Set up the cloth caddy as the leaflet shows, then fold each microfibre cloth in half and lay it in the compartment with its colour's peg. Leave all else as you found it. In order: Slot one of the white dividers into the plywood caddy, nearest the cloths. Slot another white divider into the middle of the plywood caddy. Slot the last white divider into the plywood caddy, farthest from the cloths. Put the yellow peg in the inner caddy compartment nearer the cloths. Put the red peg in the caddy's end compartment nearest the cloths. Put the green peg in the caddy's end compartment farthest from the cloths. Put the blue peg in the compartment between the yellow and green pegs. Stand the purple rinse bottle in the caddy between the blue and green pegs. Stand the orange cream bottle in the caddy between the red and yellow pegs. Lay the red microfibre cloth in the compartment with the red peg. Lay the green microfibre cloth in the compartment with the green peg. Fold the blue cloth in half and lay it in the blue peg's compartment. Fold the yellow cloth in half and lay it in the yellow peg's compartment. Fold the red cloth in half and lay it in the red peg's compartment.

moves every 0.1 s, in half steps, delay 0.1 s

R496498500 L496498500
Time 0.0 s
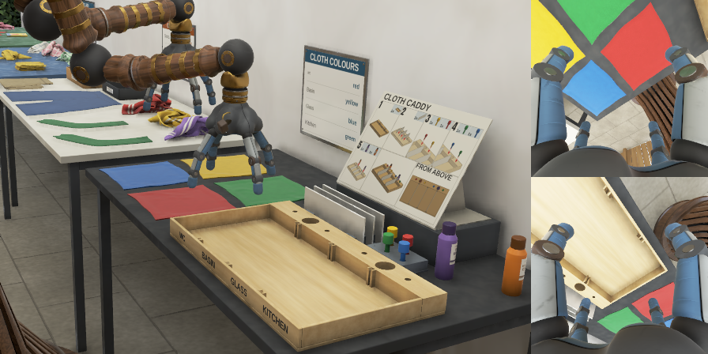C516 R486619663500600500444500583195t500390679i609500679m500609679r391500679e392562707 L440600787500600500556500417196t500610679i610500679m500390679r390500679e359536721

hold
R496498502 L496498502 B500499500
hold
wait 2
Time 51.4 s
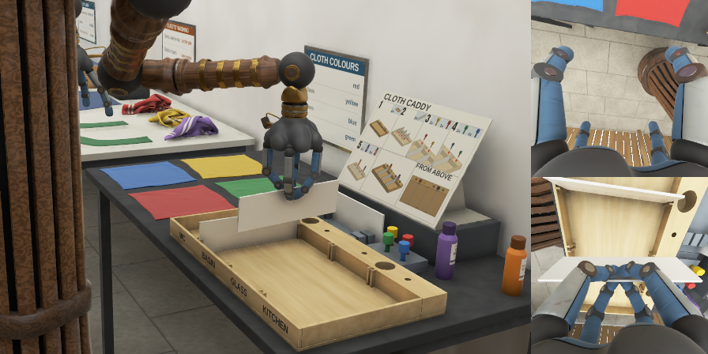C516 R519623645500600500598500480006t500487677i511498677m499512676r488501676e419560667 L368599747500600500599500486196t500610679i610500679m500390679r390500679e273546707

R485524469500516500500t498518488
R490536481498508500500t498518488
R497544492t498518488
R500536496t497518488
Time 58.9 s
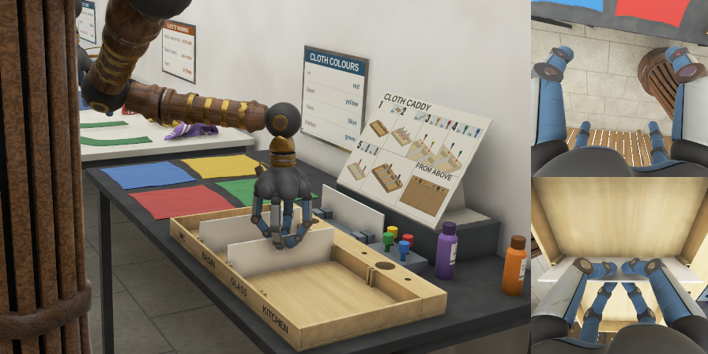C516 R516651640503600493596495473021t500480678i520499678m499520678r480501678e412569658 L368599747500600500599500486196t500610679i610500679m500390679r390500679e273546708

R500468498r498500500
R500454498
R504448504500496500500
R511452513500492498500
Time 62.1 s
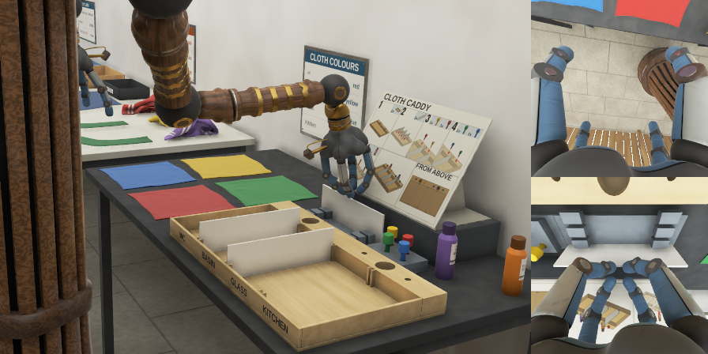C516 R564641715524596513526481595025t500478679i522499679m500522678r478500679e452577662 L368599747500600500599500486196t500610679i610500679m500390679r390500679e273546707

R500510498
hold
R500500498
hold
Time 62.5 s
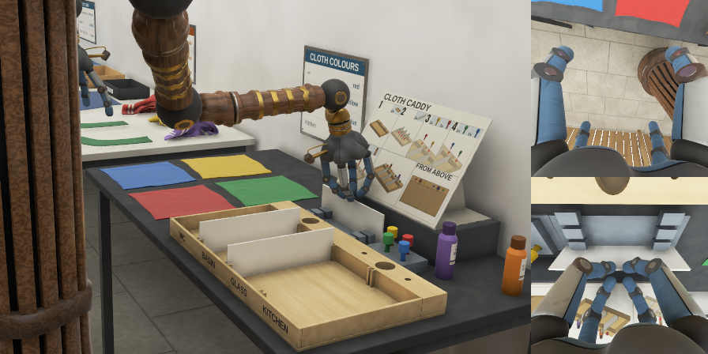C516 R564644716524596513525480595025t500478679i522499679m500522678r478500679e453578661 L368599747500600500599500486196t500610679i610500679m500390679r390500679e273546707

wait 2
R500502496
R500504496
R502506496
R502508496
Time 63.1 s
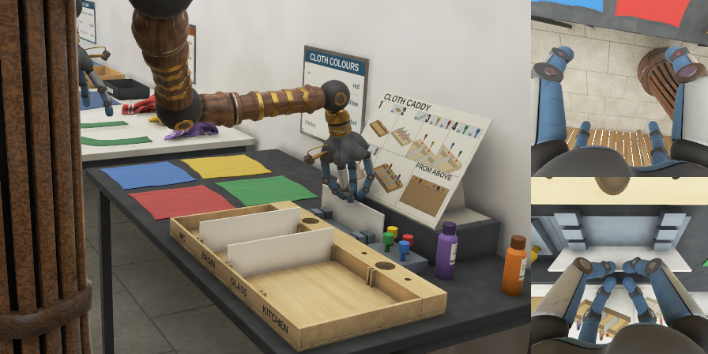C516 R564644715524596513525480595025t500478679i522499679m500522678r478500679e453578661 L368599747500600500599500486196t500610679i610500679m500390679r390500679e273546707

R500510498
R500510498e502498504
R502510496e502498504
R502510496e504500500
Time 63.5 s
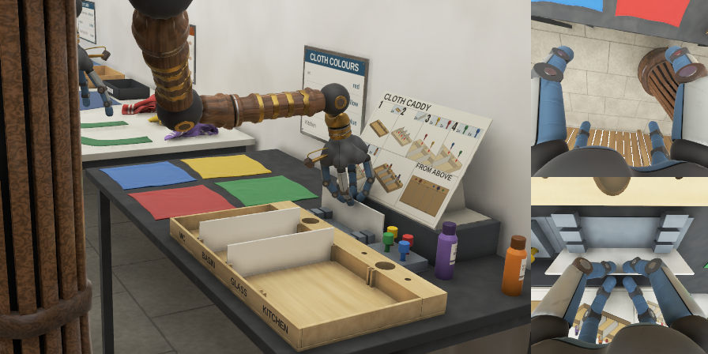C516 R565647715524596513525480595025t500478679i522499679m500522678r478500679e453579661 L368599747500600500599500486196t500610679i610500679m500390679r390500679e273546707

R500510498
R500510498
R500508498
R500508498
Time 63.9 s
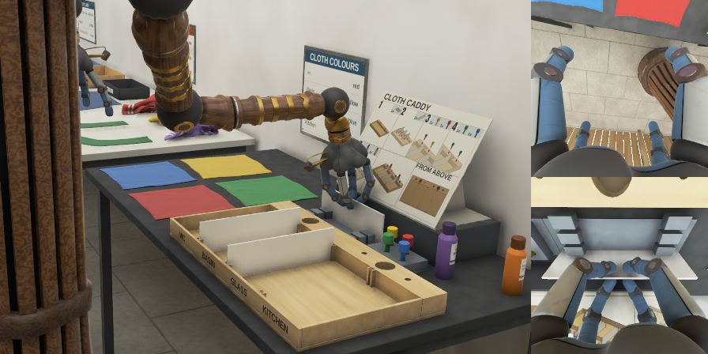C516 R565649715524596513525480595025t500478679i522499679m500522678r478500679e454579660 L368599747500600500599500486196t500610679i610500679m500390679r390500679e273546707

R502506496
R502502496
hold
hold
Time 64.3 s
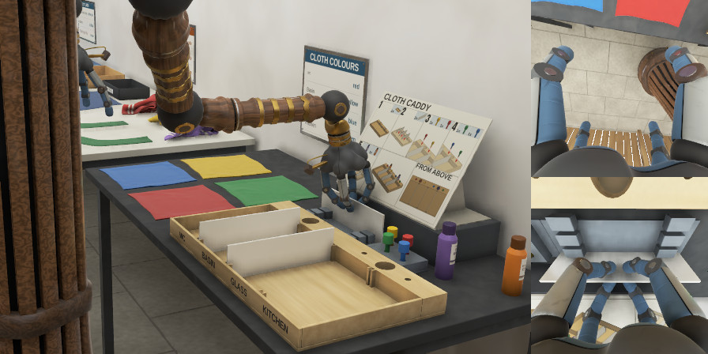C516 R565651715524596513525480595025t500478679i522499679m500522678r478500679e454580660 L368599747500600500599500486196t500610679i610500679m500390679r390500679e273546707

Rt500505500i495501500m500496501r506500500
hold
Rt500505500i495500500m500495500r506500500
Rt500505500i494500500m500494499r507500499
Rt500505500i495500500m500494499r506500499
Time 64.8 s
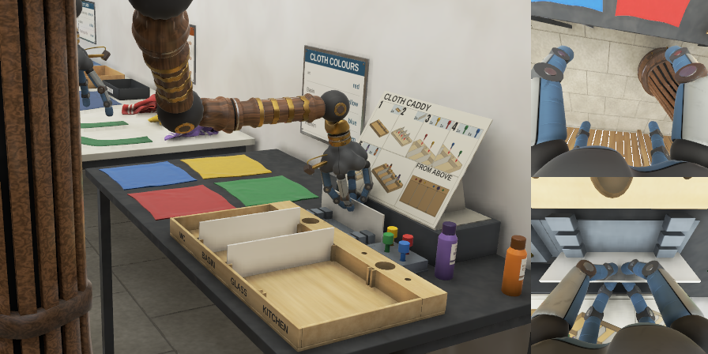C516 R565651715524596513525480595017t500482679i518500679m500519679r483500680e454580660 L368599747500600500599500486196t500610679i610500679m500390679r390500679e273546707

Rt500500499i494500500m500494500r501500499
Rt500506496i490500494m500491495r511500494
Rt500514491i480500486m500481487r521499486
Rt500520487i472502479m501473479r530499479
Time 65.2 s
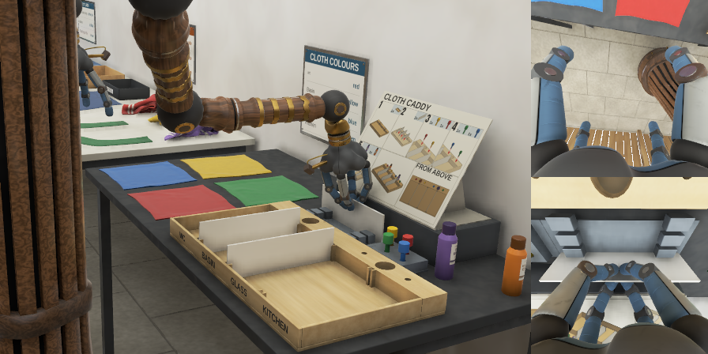C516 R565651715524596513525480595011t500484679i514499680m499515680r485500679e454580660 L368599747500600500599500486196t500610679i610500679m500390679r390500679e273546707

Rt500518489i475503482m502474482r528498481
Rr527497482
Ri476504483m503475483
Ri476505483r526496482
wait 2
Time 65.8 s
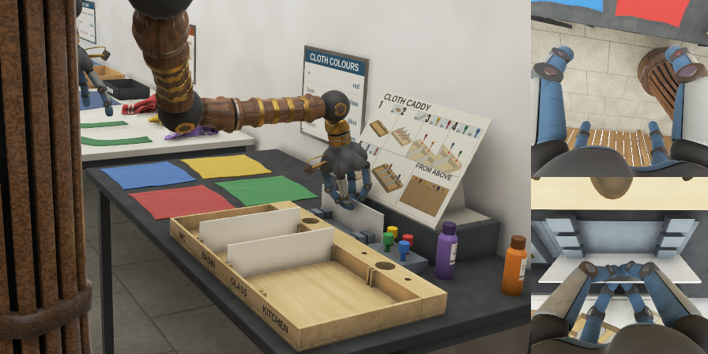C516 R564651715524596513525481595006t500487677i512498677m499513677r488502678e454580660 L368599747500600500599500486196t500610679i610500679m500390679r390500679e273546707

hold
R502494498500500502500i476506483r526495482
R502492500496500504500
R504490500495500509500
R504488500495500511500i476507484m504475483r526494483
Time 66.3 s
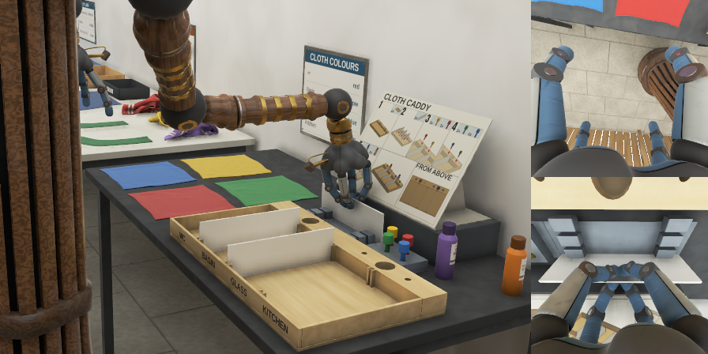C516 R564650715521597511526484595006t500487677i512498677m499513677r488502678e456578661 L368599747500600500599500486196t500610679i610500679m500390679r390500679e273546707

R504486500495500511500
R502486500495500511500
R504484498495500511500t499516490i477507484r526493483
R502486498495500511500
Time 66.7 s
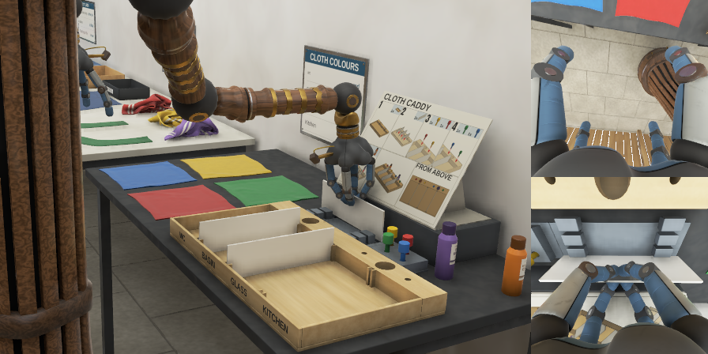C516 R565648716513599507527489596006t500487677i511498677m499513677r488502678e462574665 L368599747500600500599500486196t500610679i610500679m500390679r390500679e273546707

R502488498495500509500
R502484498497500506500t499517490i477508484r525492483
R500484498498500504500
R500486496
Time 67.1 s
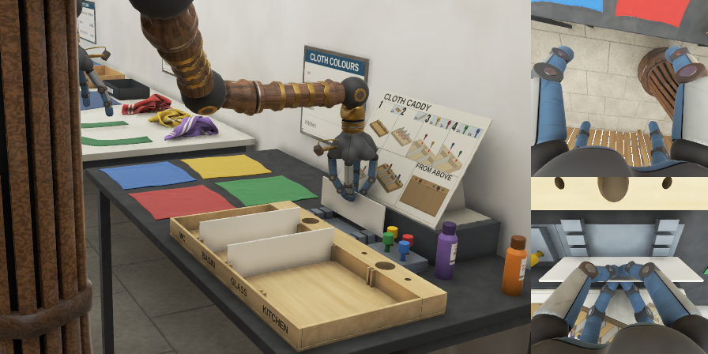C516 R565645716506600503528495596006t500487677i511498677m499513677r488501678e467570667 L368599747500600500599500486196t500610679i610500679m500390679r390500679e273546707

R500488496500500502500t499516489r525491482
R500488498
R502486498
R502486498t499516490i477509484r525490483
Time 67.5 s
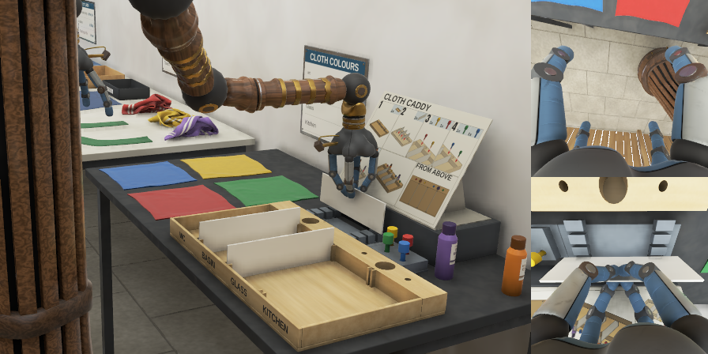C516 R565643716505600503528495596006t500487677i511498677m499513677r488501677e467569668 L368599747500600500599500486196t500610679i610500679m500390679r390500679e273546707

R500490498
R500494496
R500496496e503492506
Rt499517490i477510484m504476483r525489483
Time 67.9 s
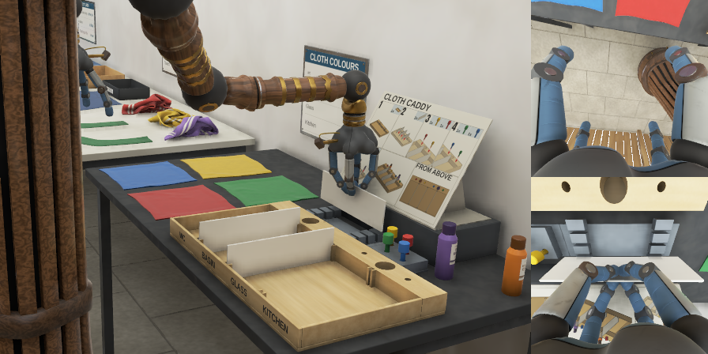C516 R565641716505600503528495596006t500487677i511498677m499513677r488501678e467568668 L368599747500600500599500486196t500610679i610500679m500390679r390500679e273546707

hold
Rt499517489i477511483r525489482
hold
hold
R500492496
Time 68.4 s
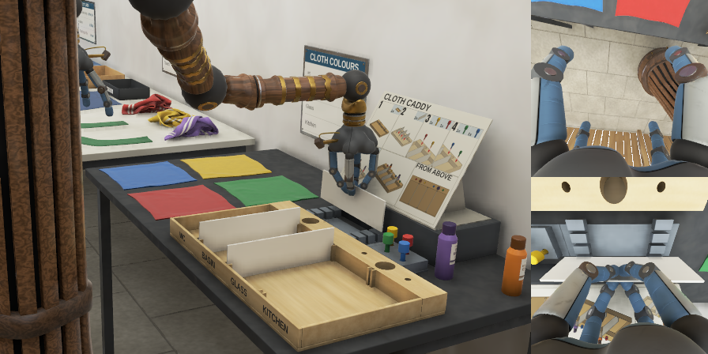C516 R565641716505600503528495596006t500487677i511498677m499513677r488501678e467567669 L368599747500600500599500486196t500610679i610500679m500390679r390500679e273546707

R497482494498500500500t499517489i477511484r525487482
R495466492498500502500
R493452491498500504500
R493440487496500504500
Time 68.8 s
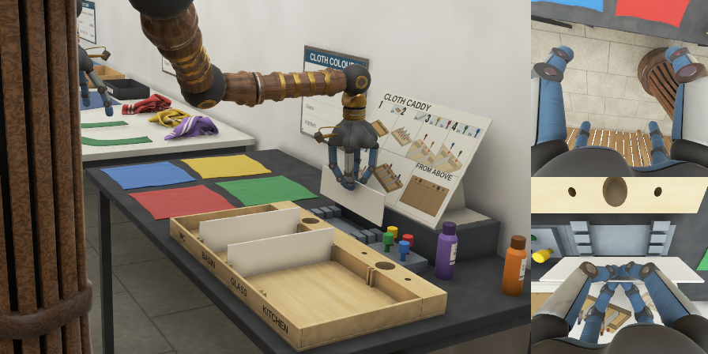C516 R564637715505600502528496596006t500487677i511498677m499513677r488501678e466566669 L368599747500600500599500486196t500610679i610500679m500390679r390500679e273546707

R490432481497500506500t499517489i477512484m505476483e500470516
R489444471497506506500t499517489r525486482
R488466459498514504500t499517489
R487484447498520502500t499517489i477513484
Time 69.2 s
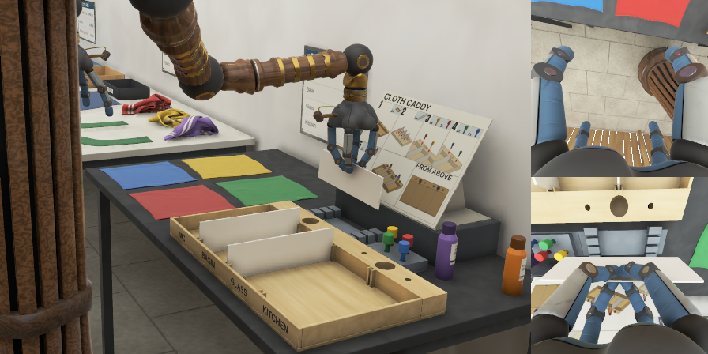C516 R561623710501600500531499595006t500487677i511499677m499513677r488501678e465562672 L368599747500600500599500486196t500610679i610500679m500390679r390500679e273546707

R486494437498526500500t499517489
R485498433500528500500t499517489e473512495
R483500429500528502500t499517489r525485482e476510496
R485498429498528502500t498517489e479510494
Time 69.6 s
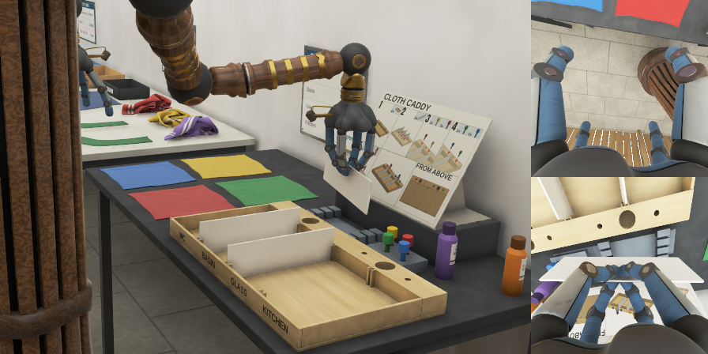C516 R559622698501600500547499588006t500487677i511499677m499513677r488501678e458565671 L368599747500600500599500486196t500610679i610500679m500390679r390500679e273546707

R485500429498528500500t498517489e479512492
R485500429498530500500t498517489e479510492
R485498431498530502500t498517489i477514484m506476483e480496502
R485498431498528502500t498517489e479476514
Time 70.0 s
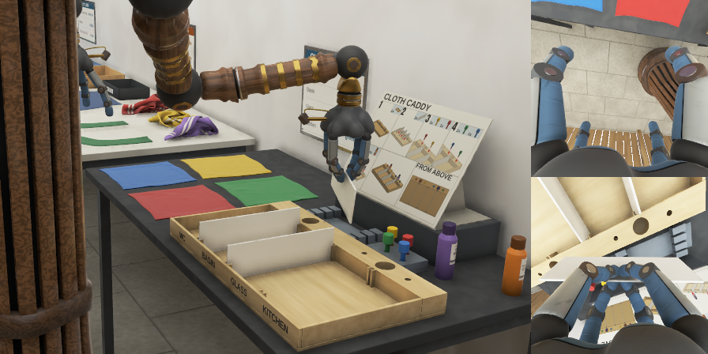C516 R554622681501600500568499574006t500487678i511499677m499513677r488501678e452568669 L368599747500600500599500486196t500610679i610500679m500390679r390500679e273546707

R483500431500528500500t498517489e479480512
R485498429500528500500t498517489i477514483e484496504
R485498429498528500500t498517488e490504497
R485498429498528502500t498517488e492502497
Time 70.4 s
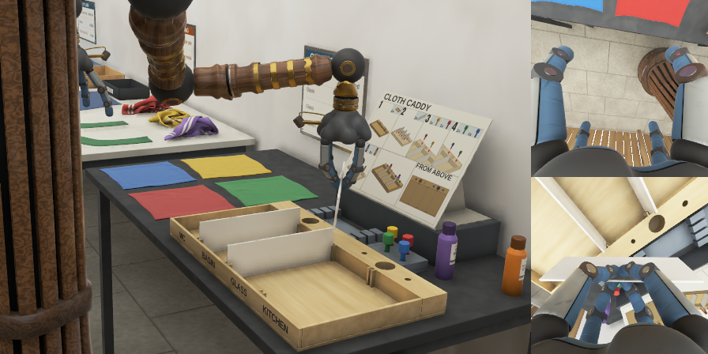C516 R551622668501600501581499559006t500487677i511499677m499513677r488501678e448565670 L368599747500600500599500486196t500610679i610500679m500390679r390500679e273546707

R485500429498528502500t498517488i477515483e494500499
R485500431498528500500t498517489e493478513
R485498431500528500500t498517489e496464522
R483498431500528500500t498517489e501476514
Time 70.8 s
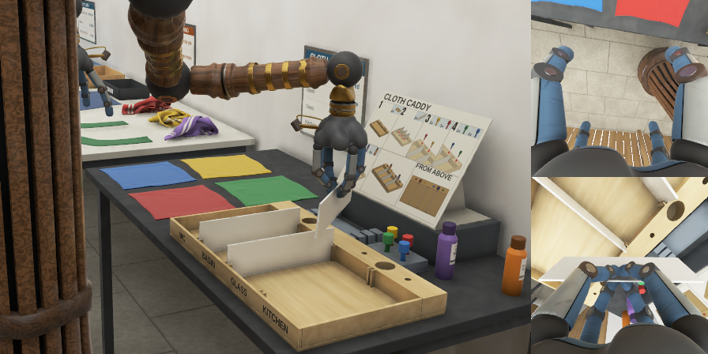C516 R547622651501600500593499538006t500487677i511499677m499513677r488501678e446564671 L368599747500600500599500486196t500610679i610500679m500390679r390500679e273546707

R483500429498528500500t498517489e502494504
R485498429498528502500t498517489
R485498429498530502500t498517489
R485500431500530500500t498517489
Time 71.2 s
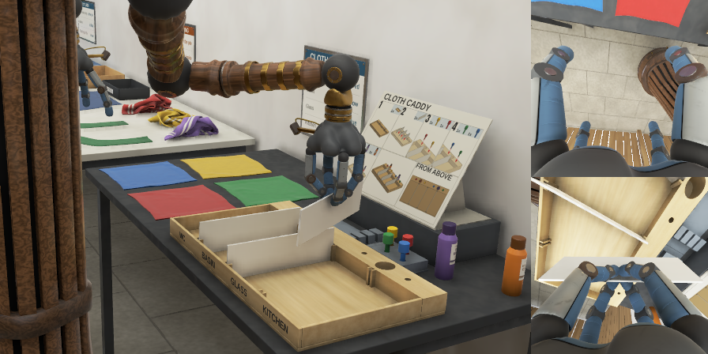C516 R543622636500600500599500516006t500487677i511499677m499513677r488501678e447561673 L368599747500600500599500486196t500610679i610500679m500390679r390500679e273546707

R485500431500528500500t498517489m507476483
R483498429498528500500t498517489
R483500429498528500500t498517489
R485500431500528502500t498517489e526496503
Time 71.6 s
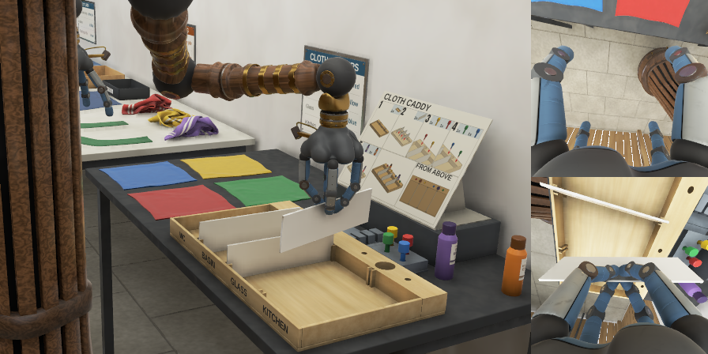C516 R539622620501600500600499494006t500487677i511499677m499513677r488501678e450562673 L368599747500600500599500486196t500610679i610500679m500390679r390500679e273546707

R487500433500528502500t498517489e531494505
R488512443500524500500t498517489
R492524457500516500500t498517489
R495538474498508500500t498517489
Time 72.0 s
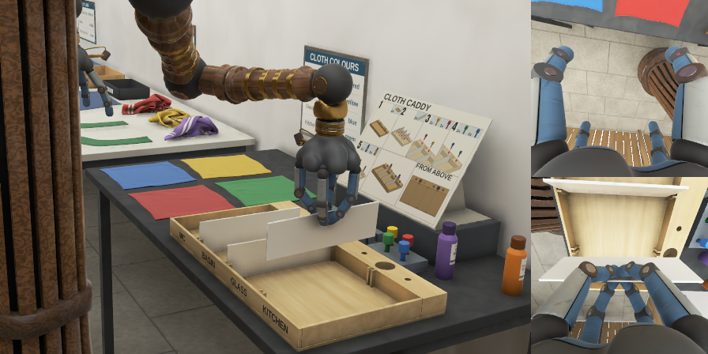C516 R537624608501600500597500476006t500487677i511499677m499513677r488501678e456562672 L368599747500600500599500486196t500610679i610500679m500390679r390500679e273546707

R499548490t498517489
R500542496500500500500t498517489
R500526498t498517489
R500512498t498518489
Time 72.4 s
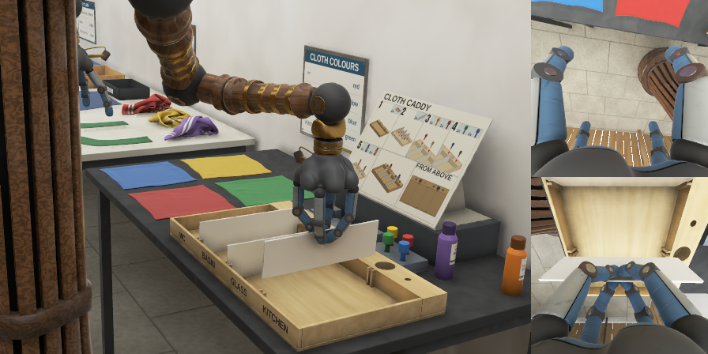C516 R536634605500600500596500472006t500487677i511499677m499513677r488501678e456565670 L368599747500600500599500486196t500610679i610500679m500390679r390500679e273546707

Rt498518489
Rt498518489
Rt498518488
Rt498518488
Rt498518488m508476483
Rt498518488
R500504498498500500500t498518488
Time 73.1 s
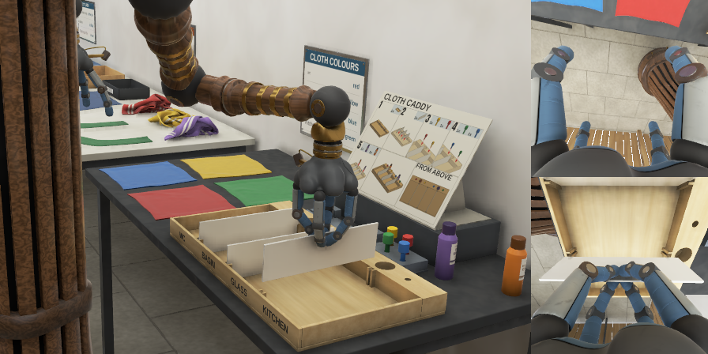C516 R536635605500600500596500472006t500487677i511499677m500513677r488501678e455566670 L368599747500600500599500486196t500610679i610500679m500390679r390500679e273546707

R500506498496500500500t498518488
R500508498496500498500t498518488
R498508498496500498500t497518488
R498508498496500498500t497518488
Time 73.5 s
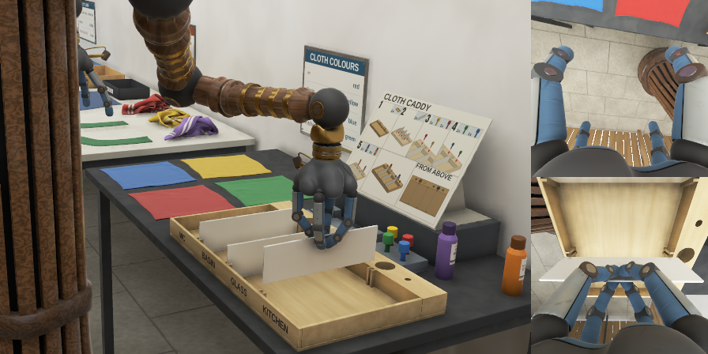C516 R536636606501600497596498472006t500487677i511499677m500513677r488501678e453566670 L368599747500600500599500486196t500610679i610500679m500390679r390500679e273546707

R500508496494500499500t497518488
R500510496t497518488
R498510498498500500500t497518488
R500510498t497518488
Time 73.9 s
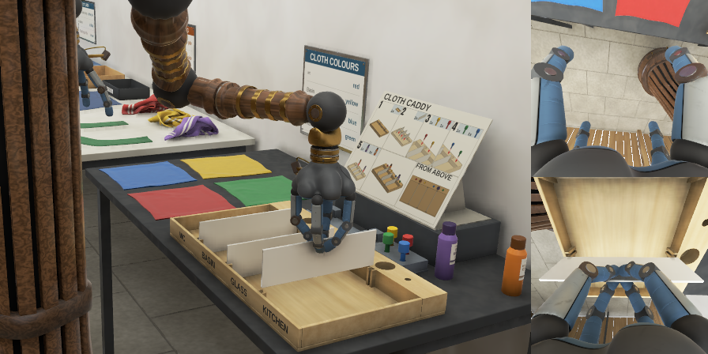C516 R535638605501600493596497472006t500487677i511499677m500513677r488501678e450567669 L368599747500600500599500486196t500610679i610500679m500390679r390500679e273546707

R502510498t497518488
R500510498t497518488
R500510496t497518488
R500510496t497518488
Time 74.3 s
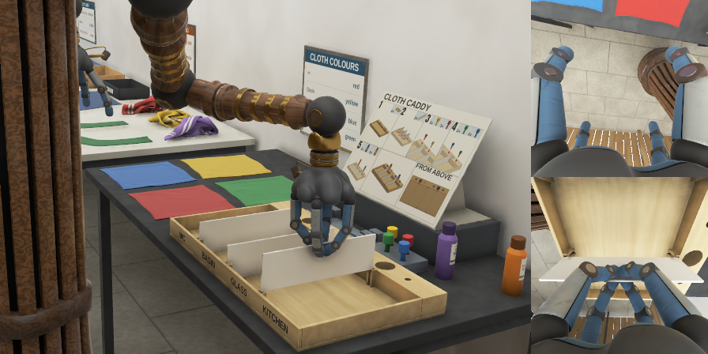C516 R535641606501600493596497472006t500487677i511499677m500513677r488501678e449568669 L368599747500600500599500486196t500610679i610500679m500390679r390500679e273546707

R500510498t497518488
R502510498t497518488
R502510498t497518488
R500512498t497518488
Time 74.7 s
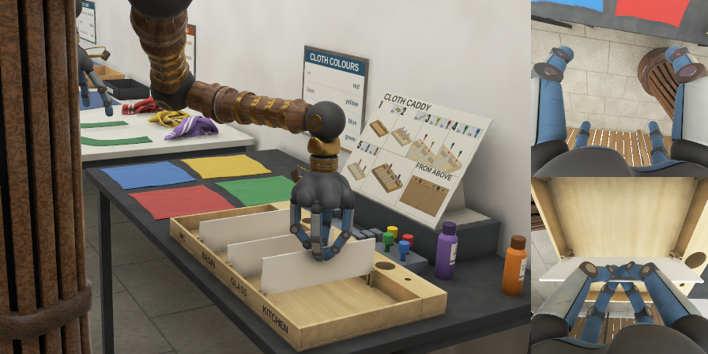C516 R535643605501600493596497472006t500487677i511499677m500513677r488501678e449568668 L368599747500600500599500486196t500610679i610500679m500390679r390500679e273546707

R500512498t497518488
R500510496t497518488
R500510496t497518488m509476483
R502510498t497518488
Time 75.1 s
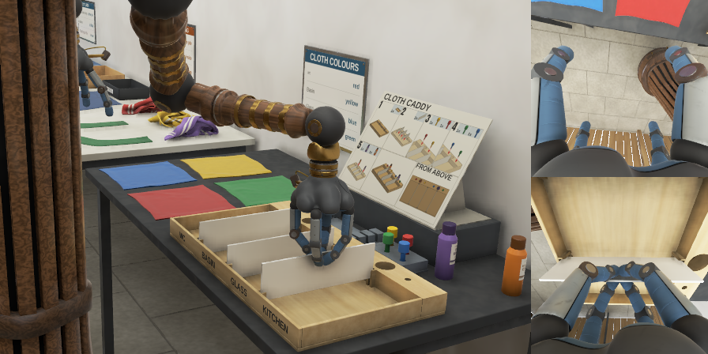C516 R535646605501600493596497472006t500487677i511499677m500513677r488501678e449569668 L368599747500600500599500486196t500610679i610500679m500390679r390500679e273546707

R502510498t497518488
R500510498t497518488
R500510498t497518488
R502510498t497518488
